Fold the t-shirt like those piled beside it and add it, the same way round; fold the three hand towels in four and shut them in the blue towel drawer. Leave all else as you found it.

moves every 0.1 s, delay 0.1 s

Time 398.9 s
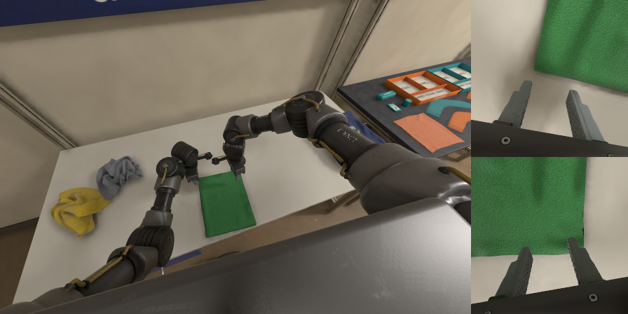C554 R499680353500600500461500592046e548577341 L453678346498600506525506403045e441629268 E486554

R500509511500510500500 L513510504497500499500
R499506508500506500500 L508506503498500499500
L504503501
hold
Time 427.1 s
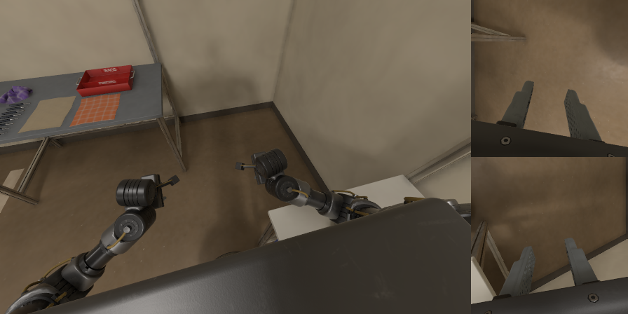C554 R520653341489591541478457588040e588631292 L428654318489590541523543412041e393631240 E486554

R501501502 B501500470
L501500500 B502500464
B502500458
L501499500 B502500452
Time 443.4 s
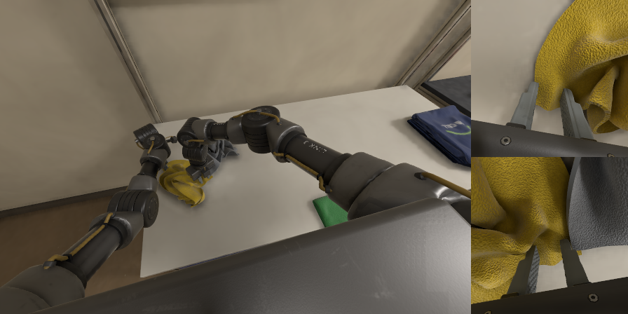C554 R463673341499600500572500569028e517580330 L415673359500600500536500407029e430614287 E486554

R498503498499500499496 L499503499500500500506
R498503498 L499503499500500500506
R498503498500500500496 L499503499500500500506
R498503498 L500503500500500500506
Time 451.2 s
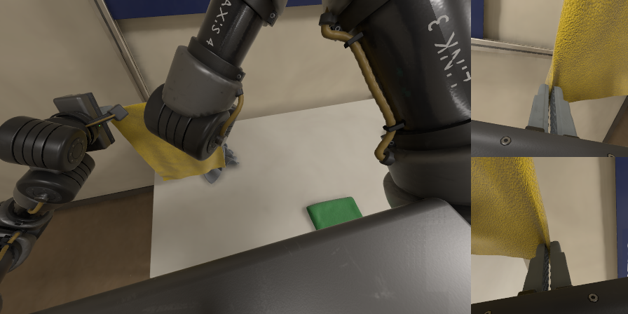C554 R479572353480543588491409541005e514489308 L416572338480542588509591459005e374599271 E486554

L500499500
hold
hold
hold
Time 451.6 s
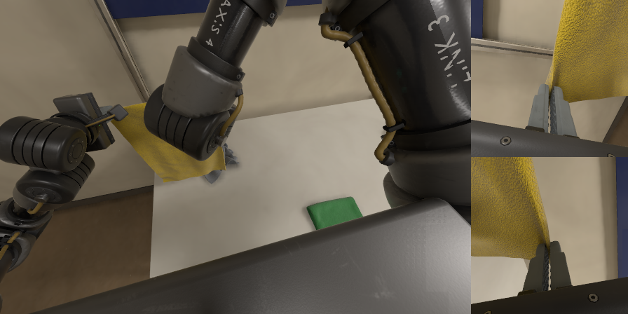C554 R479572353480543588491409541005e513489308 L416572338480542588509591459005e374599270 E486554

hold
hold
hold
hold
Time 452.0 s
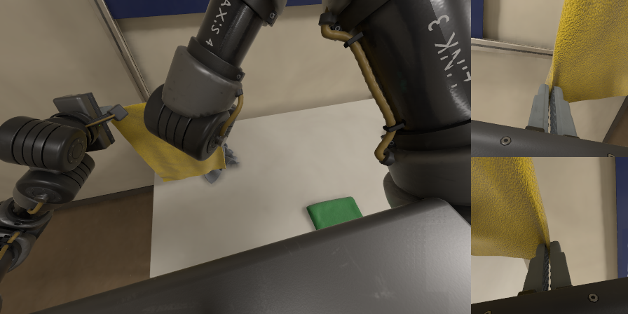C554 R479572353480542588491409541005e513489308 L416572338480542588509591459005e374599271 E486554

hold
B496500495
B485500484
B471501467
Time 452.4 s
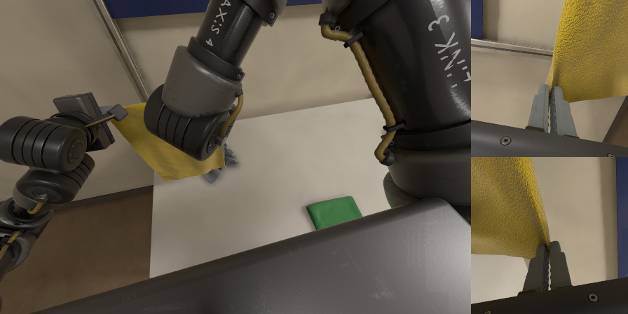C554 R479572353480543588490410542005e513489308 L417572338480543588510590458005e374599270 E486554

R504497495 L504497496 B458502452
R507496493 B447503440
L506496495 B440504433
B437504429
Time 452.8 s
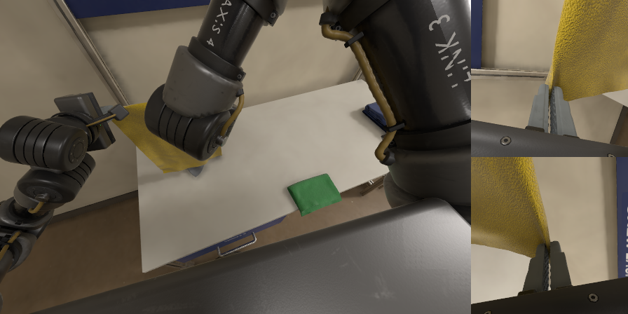C554 R479572353480543588491410542005e510489311 L417572338480543588509590458005e372599270 E486554

B439504432
B443503437
B452502448
B463502460
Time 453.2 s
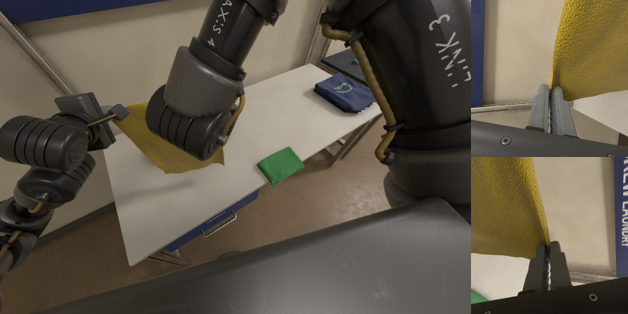C554 R479571353480542588491409541005e511489311 L417571339480542588509591459005e372599272 E486554

R498501503 L498501502 B477501474
B490501492
R496502505 L496503504 B490500509
R495502504 L495503504 B479500523
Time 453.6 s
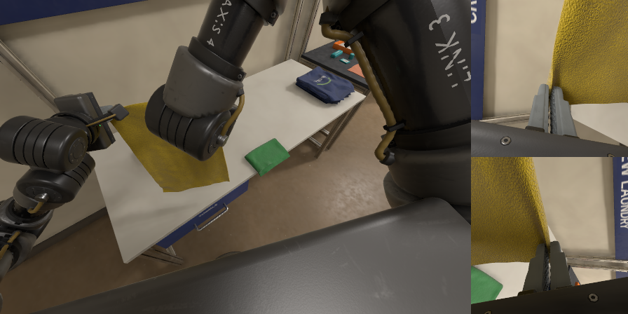C554 R479571353480542588491409541005e513489309 L417571338480542588509591459005e373599272 E486554

L497500497 B464499537
R500495489 L500495488 B452498550
B443497559
B438497562
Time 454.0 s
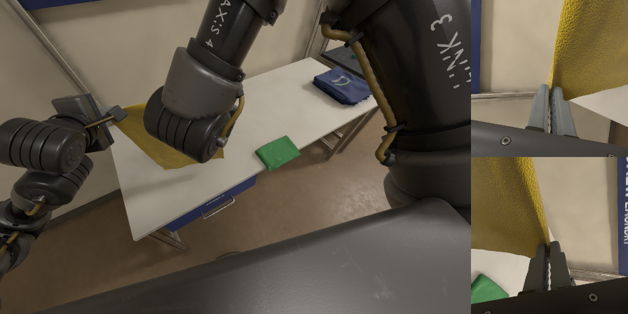C555 R479573351480543588490410542005e516489305 L417573336480543588510590458005e376599271 E486554

R502497491 B437497563
B439497562
B447497554
B457498543
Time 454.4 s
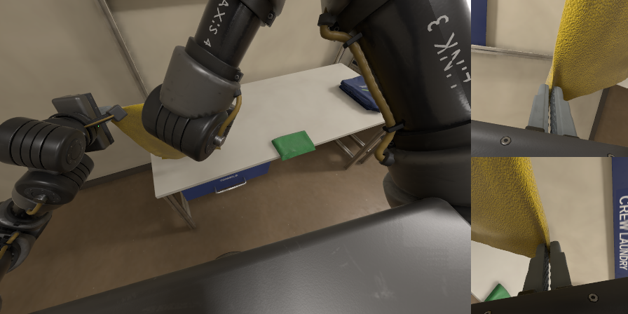C554 R478571353480542589491409541005e514490313 L416571338480542589509591459005e374599278 E486554

R501503506 B469499530
B483499516
R502500500 L502499501
L502501505
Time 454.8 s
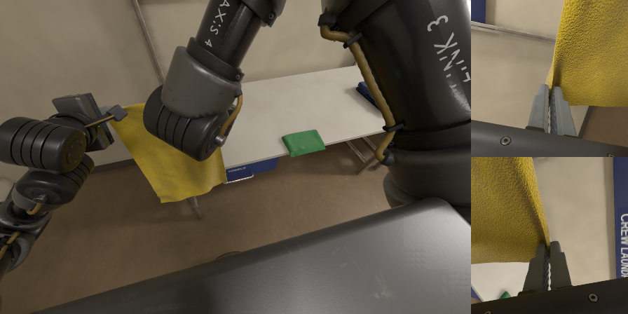C554 R479571353480542589491409541005e514490310 L416571338480542589509591459005e374599273 E486554

hold
hold
hold
R500497495
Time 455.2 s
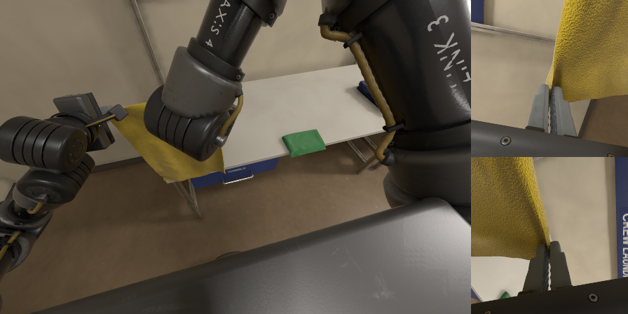C554 R479572352480543588491410542005e513489307 L416572338480543588509590458005e374599269 E486554

hold
hold
hold
B500500500
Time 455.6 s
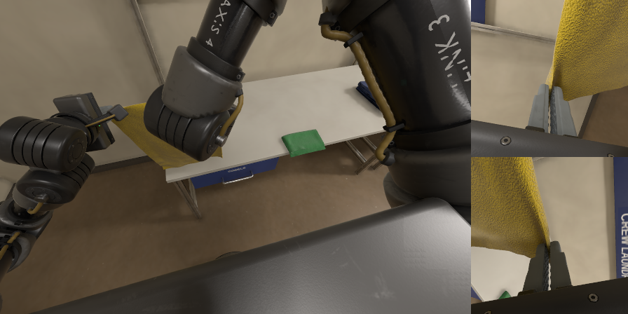C554 R479572353480542588491409541005e513489308 L417572338480542588509591459005e374599271 E486554

hold
R500502498 L501502498
R501507499499500500500e496501498 L502507499499500500500
R503517502498500499500e494506502 L503517502498500499500
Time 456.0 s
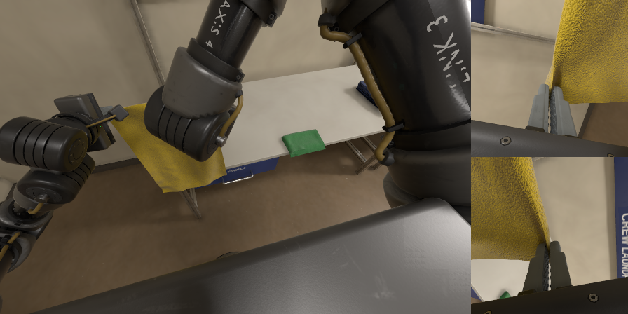C554 R479572353480542588491409541005e513490308 L417572338480542588509591459005e374599271 E486554

R505526505497499499500e494513508 L504526504497500499500
R506537507495499499500e493520513 L506536505496499499500
R507544508494499499500e494526518 L507544506494499499500
R509550507493499498500e497532523 L508550506493499498500
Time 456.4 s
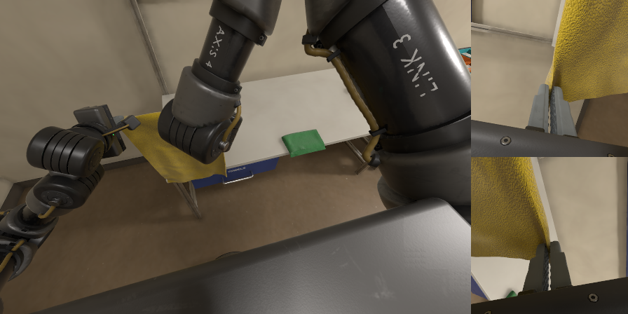C554 R480583355480547586489412546005e511494310 L418583339480547586511588455005e374603267 E486554

R509552507493499498500e502538528 L509552506493499498500
R509553507493499498500e509542533 L510553506493499498500
R510554508493499498500 L509553506493499499506
R510554508493499499500 L510554506493500498500
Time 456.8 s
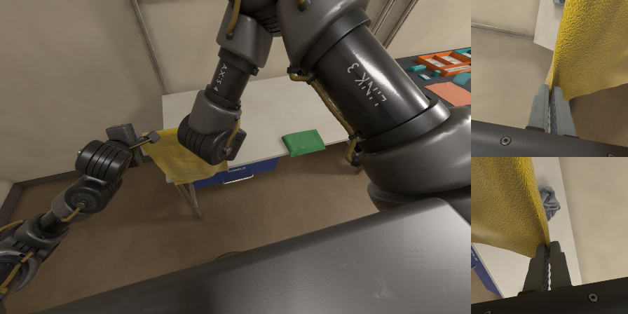C554 R484603358480555581486416553005e511508321 L422604342480555581514583447005e376609261 E486554

R510553508493499499500 L509553505494500498500
R509552507493499499500e529546531 L510552505494499498500
R509552507493499498500e537553532 L509552505493499499500
R509552507493499498500e545558531 L509552505493499499500
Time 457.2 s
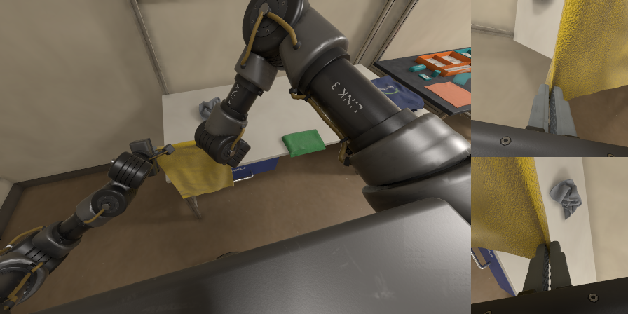C554 R487624361481562576484422560005e518525333 L425624345480562576516578440005e380615257 E486554

R509551508493499499500e552559526 L509551505493499498500
R509544507494499499500e548552519 L508543505495499498500
R507536505496499499500e539543511 L508537503495500498500
R504524503497499500500e528529506 L504526502497500500500e515512495
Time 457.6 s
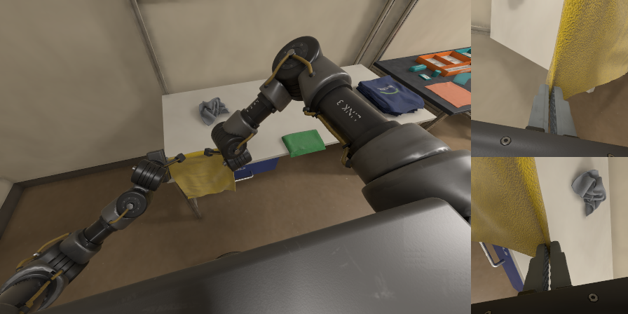C554 R490644363482569570482428567005e535547342 L428643346481569570519572434005e388623252 E486554

R502515501498499500500e519519503 L501517500498500500500e510509497
R501508501e511510502 L500509500e504506500
L500502500e501501500
Le501500500
